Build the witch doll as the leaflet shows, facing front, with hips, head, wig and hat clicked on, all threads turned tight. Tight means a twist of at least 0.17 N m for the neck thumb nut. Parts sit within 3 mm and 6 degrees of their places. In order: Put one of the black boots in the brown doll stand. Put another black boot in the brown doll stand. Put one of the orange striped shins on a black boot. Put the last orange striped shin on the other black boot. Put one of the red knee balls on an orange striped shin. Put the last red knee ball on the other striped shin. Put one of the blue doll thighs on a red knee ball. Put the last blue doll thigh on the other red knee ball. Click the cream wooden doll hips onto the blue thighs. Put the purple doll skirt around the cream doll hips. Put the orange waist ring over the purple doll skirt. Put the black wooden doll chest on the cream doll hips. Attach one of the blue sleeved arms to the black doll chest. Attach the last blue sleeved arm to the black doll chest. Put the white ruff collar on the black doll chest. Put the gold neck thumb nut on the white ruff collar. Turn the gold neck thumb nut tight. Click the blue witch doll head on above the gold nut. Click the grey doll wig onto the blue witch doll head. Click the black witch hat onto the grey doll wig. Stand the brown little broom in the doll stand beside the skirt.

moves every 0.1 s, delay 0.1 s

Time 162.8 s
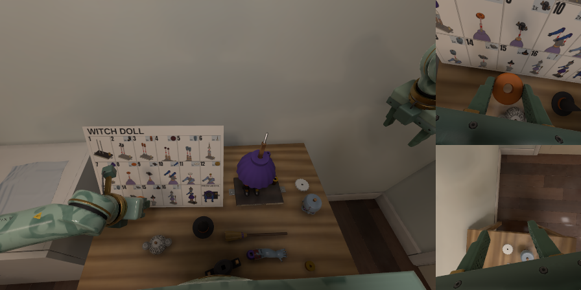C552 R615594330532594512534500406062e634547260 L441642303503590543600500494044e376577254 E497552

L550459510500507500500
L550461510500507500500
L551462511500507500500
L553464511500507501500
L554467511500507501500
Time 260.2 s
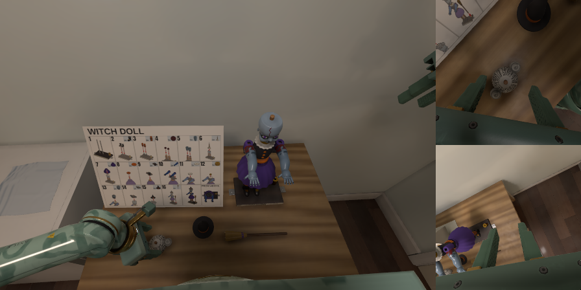C552 R605569331495595531599507492032e637538250 L452657281522597513552500414068e378586241 E497552

R513499501503487495500
R504500500501495498497 L500500500
hold
hold
hold
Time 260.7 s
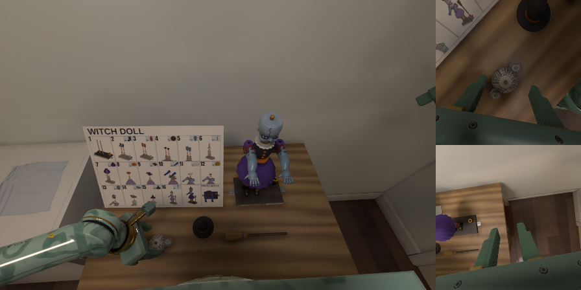C552 R612569331495594534599500515029e637538246 L452657281522597513552500414068e378586241 E497552

hold
L499509501500501500500
L499520501500503500500
L500526501500503500500
L500526501500503500500
L500523500
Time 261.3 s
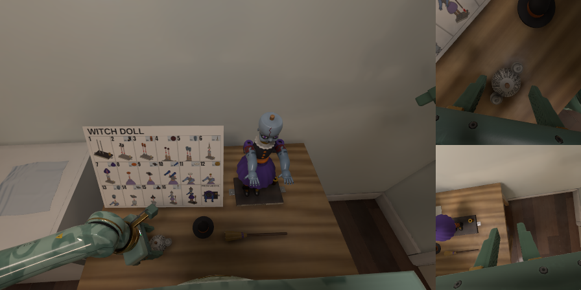C552 R612569331495594534599500514029e637538246 L452664281523597512549500413068e380589241 E497552

L500519500
L500511500
hold
hold
L500499499500500500460
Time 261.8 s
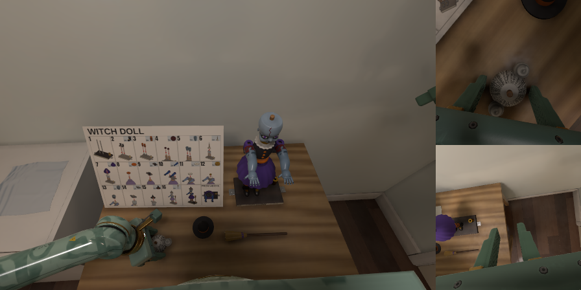C552 R612569331495594534599500514029e637538246 L452672281523597512548499412068e382591241 E497552

L500500499500500500460
L500500500500500500460
L500500500500500500490
L500500500500500500490
L500500500500500500490
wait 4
L501486500
L503471501
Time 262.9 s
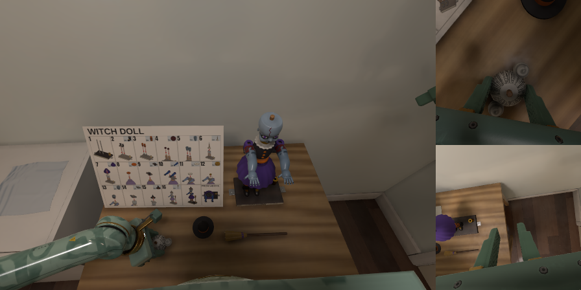C552 R612569331495594534599500514029e637538246 L452672281523597512548499412052e382591241 E497552

L512458506
L523451512500501500500
L531447516
L535447517500502500500e520509536
L536447518
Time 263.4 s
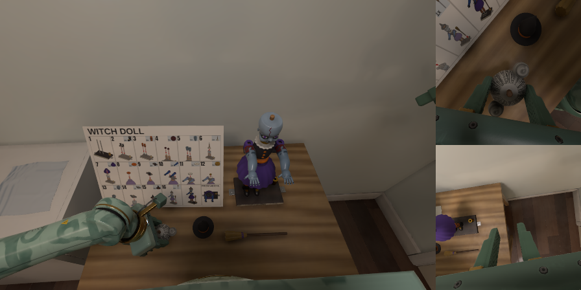C552 R612569331495594534599500514029e637538246 L458654285523597512547500412052e383589249 E497552

L536447518500502500500
L536447518
L536448518500502501500
L536448518
L536448518500501500500
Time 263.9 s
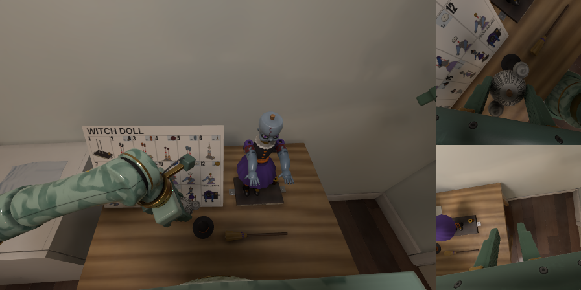C552 R612569331495594534599500514029e637538246 L479623295523597512545500411052e398587274 E497552

L536448517500501500500
L535448517500502500500e538460540
L535447518e538459533
L536448518
L538450519500501500500
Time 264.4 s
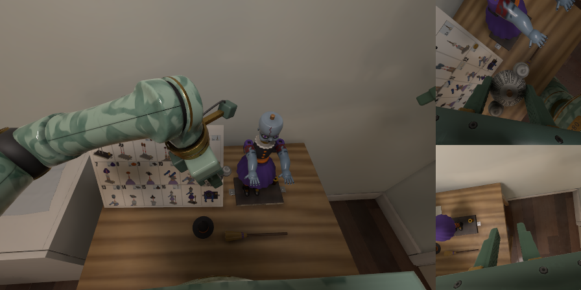C552 R612569331495594534599500514029e637538246 L498595305523597511543500410052e418567298 E497552

L541454520
L546464522500502499500
L547476523
L540489521501501499500
L529496516502501499500e532502498
